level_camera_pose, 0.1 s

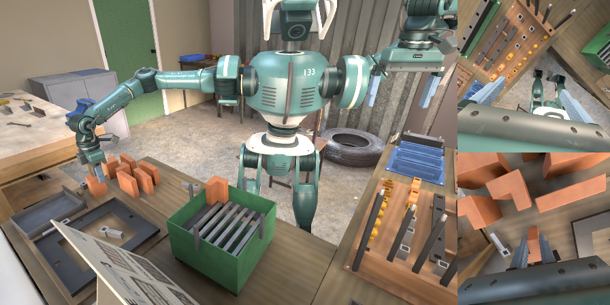R -481 495 739, 0 100 0, 72 0 -69, 21. L 407 179 580, 0 100 0, -99 0 14, 110. Base. Camera 574, -1 48 88, 100 2 0
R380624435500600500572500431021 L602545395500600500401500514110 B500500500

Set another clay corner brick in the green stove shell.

R380622435500600500572500431000
